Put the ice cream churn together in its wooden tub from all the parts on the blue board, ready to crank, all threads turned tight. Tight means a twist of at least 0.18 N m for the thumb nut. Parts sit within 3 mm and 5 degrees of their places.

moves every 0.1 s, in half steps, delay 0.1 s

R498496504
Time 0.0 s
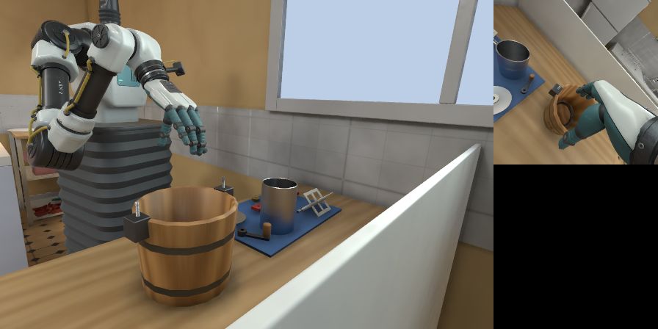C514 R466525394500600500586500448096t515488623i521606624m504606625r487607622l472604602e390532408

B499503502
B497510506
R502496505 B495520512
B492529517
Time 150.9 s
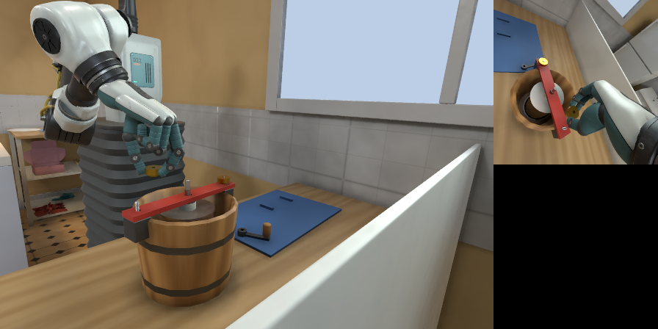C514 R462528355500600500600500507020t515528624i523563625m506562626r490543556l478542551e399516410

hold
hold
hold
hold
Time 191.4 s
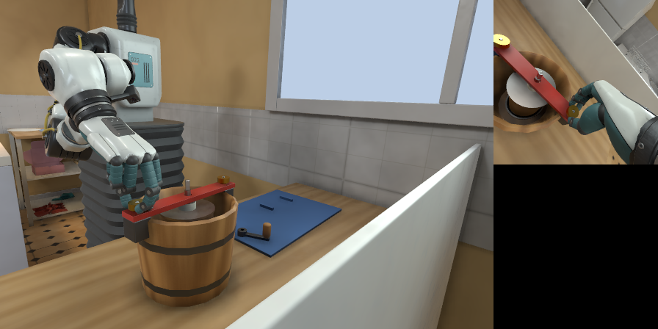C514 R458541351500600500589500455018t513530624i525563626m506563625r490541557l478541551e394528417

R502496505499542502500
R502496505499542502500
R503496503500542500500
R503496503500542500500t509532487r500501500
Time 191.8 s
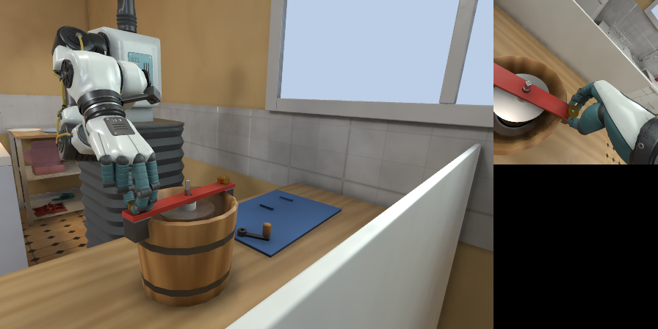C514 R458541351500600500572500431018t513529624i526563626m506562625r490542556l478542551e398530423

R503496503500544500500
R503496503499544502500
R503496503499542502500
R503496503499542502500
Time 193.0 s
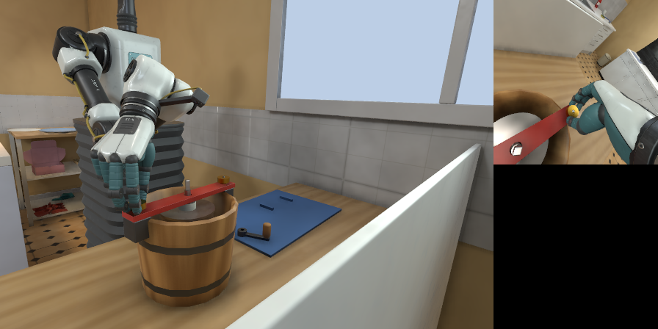C514 R458541351500600500491500400019t516529625i524564626m506562624r490543556l478542551e414527432

hold
hold
Rt504533486m499490496
hold
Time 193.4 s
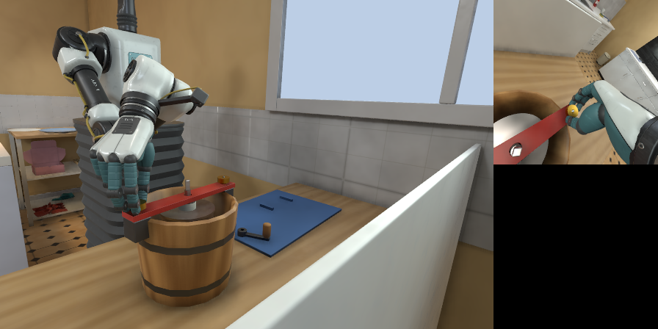C514 R458541351501600499493499400018t518529625i524564626m506561624r490543556l478542551e414528432

hold
Rt502527490i497483494m500493497
Rt501510497i499493498m500497498
Rt500499500i500501500m500501500
Rt501497500i500503500m500503500
R501496503t501496500i500505500m500505500
R501496503t500491499i500511499m501512500r500499504l500500502
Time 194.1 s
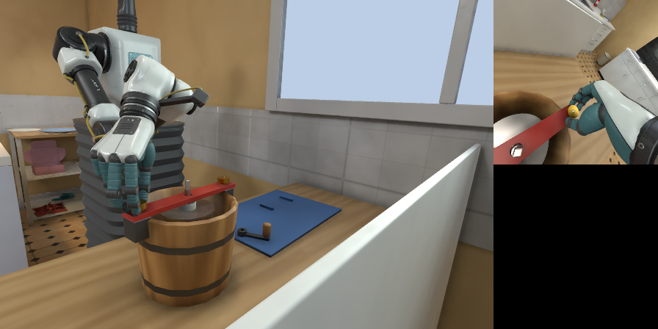C514 R458541351500600500493500400026t518525625i524567626m505564625r490543556l478542551e414528432

Rt498493499m501511500l501498505
Rt498496500i500504500m501506501r501497504l500499503
Rt498500500i500499500r500499505l501498505
Rr500499505
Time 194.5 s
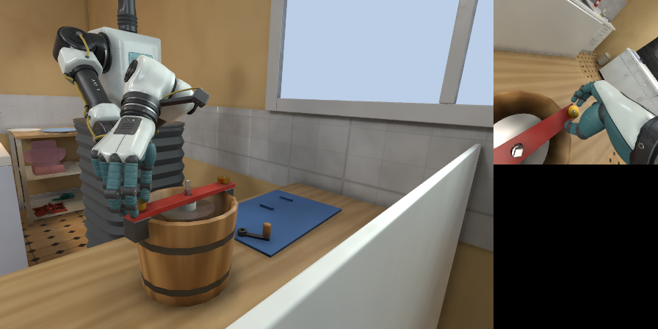C514 R458541351500600500494500400041t516519624i524575626m506574625r490540561l478541555e414527432

Rm500499500r500501503
Rt500501500r500500502l500500502
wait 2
R498492504
R498486504
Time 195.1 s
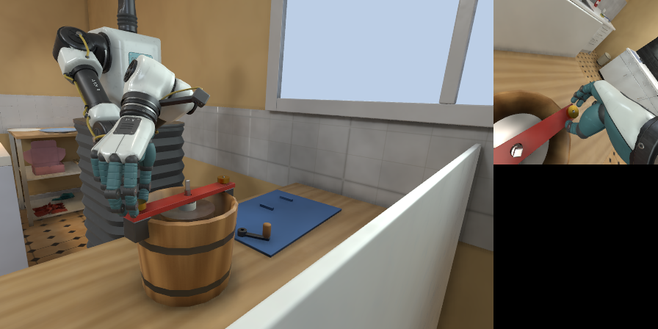C514 R458541351500600500494500400038t515520624i524574626m506573625r490540566l478539560e414527432

R501478503
R501474503
R501476503
R500482504
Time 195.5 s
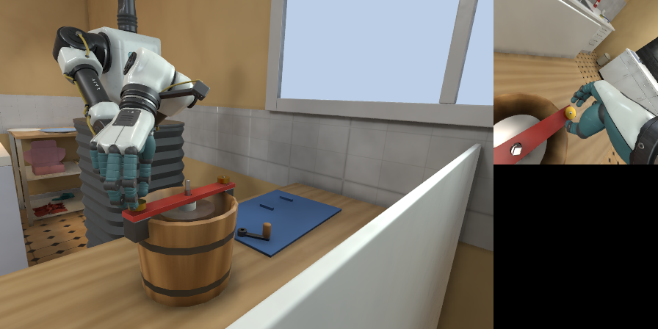C514 R458537351500600500494500400038t515520624i524574626m506573625r490540566l478539560e415526431

hold
hold
R499496502
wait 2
R501500503
R504506502
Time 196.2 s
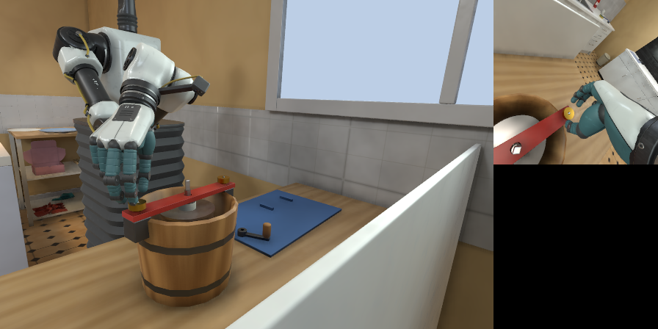C514 R458536351500600500494500400038t515520624i524574626m506573625r490540566l478539560e415526431

R501514503
R501518503
R499516502
R499510502
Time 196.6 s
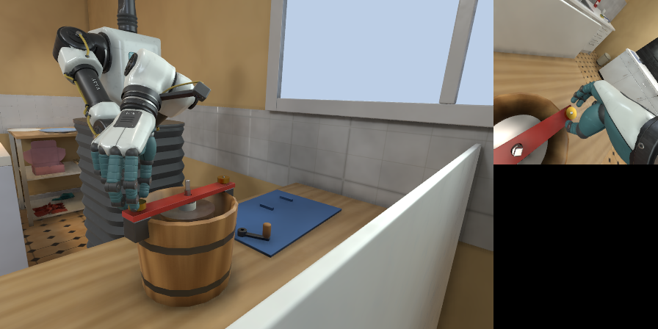C514 R458540351500600500494500400038t515520624i524574626m506573625r490540566l478539560e414527432

hold
R500498504
hold
hold
hold
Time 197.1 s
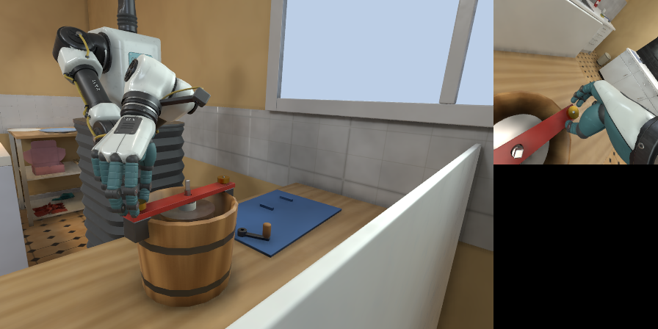C514 R458541351500600500494500400038t515520624i524574626m506573625r490540566l478539560e414527432

R501496503500478500500t500502500i499498500m500498500
R501494503500452500500t500511498i499493499m500494498r500500499l501500498
R498492504500428500500t500504500i500497500m500498500r500500501l501500500
R498494504500410500500t501512498i500493499m500494499r500500498l500500499
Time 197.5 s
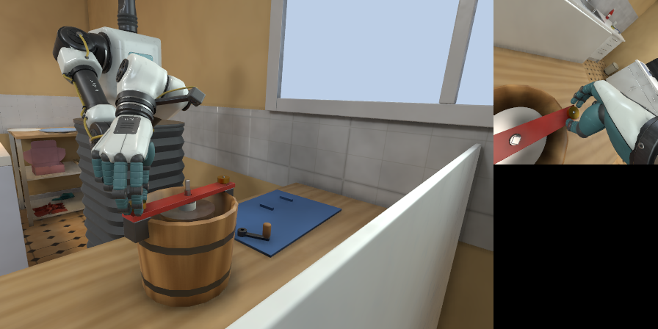C514 R458541351500600500522500402028t516526623i523569625m506569624r490540565l479539559e409530431

R498492504500400500500t500501500i500499500m500499500r500500501l500500501
R499494502500396500500t499497500i500501500m500501500
R499494502500392500500t498495501
R501496503501392498500
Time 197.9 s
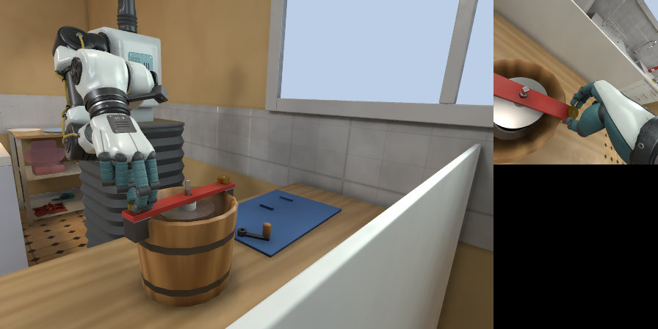C514 R458540351499600500575501434028t516526624i524568625m506569625r490540566l479539559e400530424

R500494504503394499500t500499501m500500501
R501494503503398499500t500501500
R501496503501406498500
R500498504501416498500
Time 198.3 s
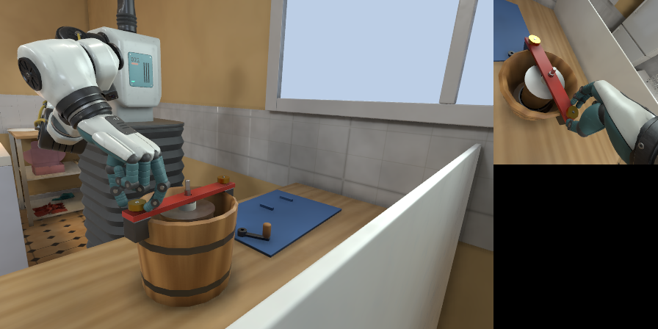C514 R459540351499600500600501508031t515524625i524569625m506569626r490540566l479539560e395519409

R498498504501426498500
R499498502501440498500
R499498502500464500500
R500496504500486500500
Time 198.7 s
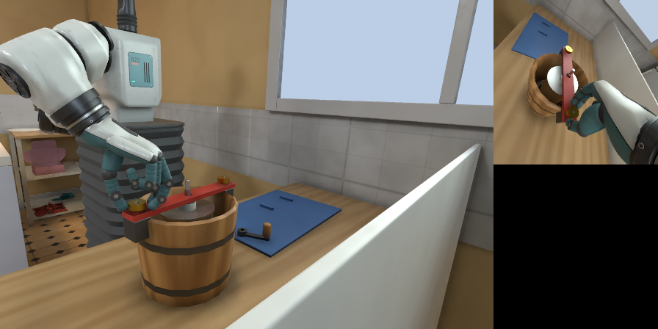C514 R459541351500600500589500546030t515524624i524569625m506569626r490540566l479539560e400510405

hold
hold
hold
Rt500505500i500496500m500494500
R499498502500504500500
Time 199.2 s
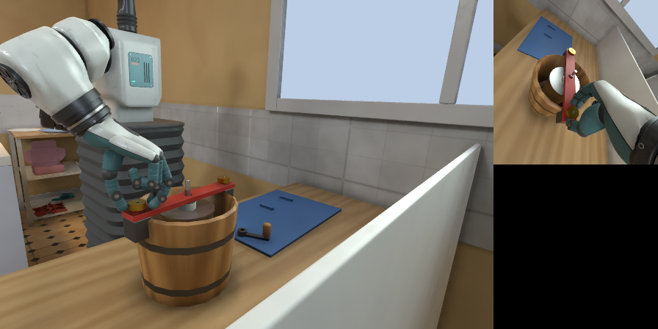C514 R458541351500600500587500549030t515524624i524569625m506569626r490540566l479539560e401508404

R499498502500506500500t500505500i500496500m500494500
R498496504500508500500t500499500i500496500m500494500
R500496504500512500500i500498500m500499499
R500498504499520502500t501513497i499496499m500494497r500500499l500500499
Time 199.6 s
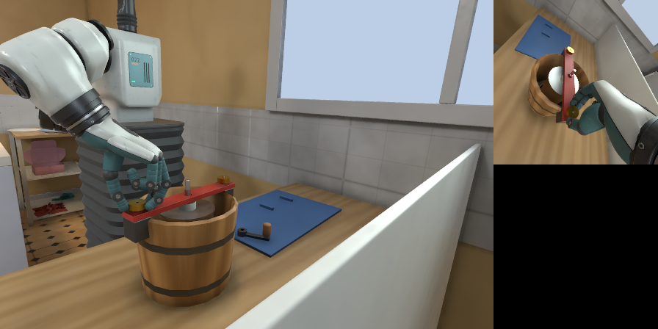C514 R459541351500600500589500546023t515527625i524565625m506564626r490540566l479539560e401509404

R498496504497530501500t503526492i499492497m499490495r500500497l500500497
R498496504498536499500t504534487i498487495m499485493
R498496504501540498500t504532487r500500497l501500497
R500496504500542500500i498486496m500484493r500500497l501501498
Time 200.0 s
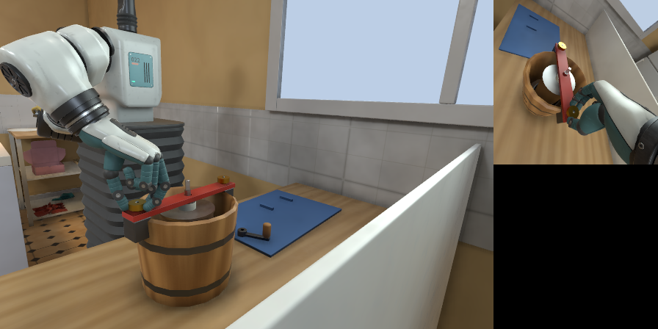C514 R458541351500600499596501529019t515529624i524564625m506563625r490540564l479539557e397515406

R500496504500542500500t504530488r500500497l501501498
R502496505500542500500r500500497l500500498
R500496504500542500500
R500496504500542500500r500501497l500500498
